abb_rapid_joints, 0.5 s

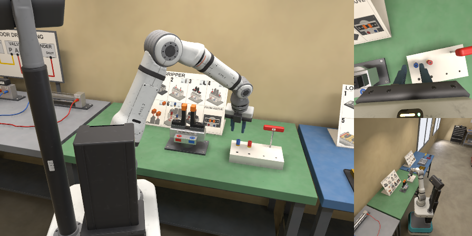R joints 71 20 104 17 44 -52, 284 -507 121, 27 -15 -95, -50 -87 0, 34. Torso joints 455. Base. Camera -727 -76 678, 89 -14 -43, -15 -99 2
MoveAbsJ [70.9,20.0,103.7,17.0,44.1,-52.1], vmax, fine, tool0;
g_MoveTo 33.6;
Set_torso [455.0];
Set_base [0.0,0.0,0.0];

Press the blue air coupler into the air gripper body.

MoveAbsJ [72.7,25.4,105.9,24.6,38.3,-68.5], vmax, fine, tool0;
Set_base [0.2,0.0,0.0];
